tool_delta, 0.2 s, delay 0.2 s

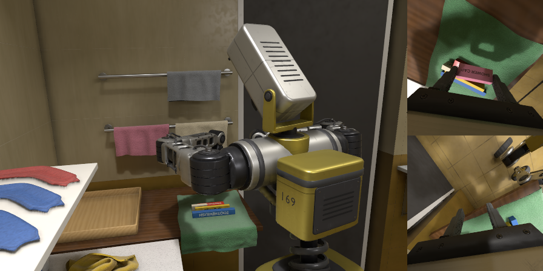R 212 489 1149, 0 100 -1, -14 -1 -99, 51. L 21 483 1132, -10 99 -8, 92 13 36, 78. Base. Camera 571, -1 23 97, 100 3 0

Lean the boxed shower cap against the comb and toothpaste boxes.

R500500500500500500500 L480512501498475513495 B500500500
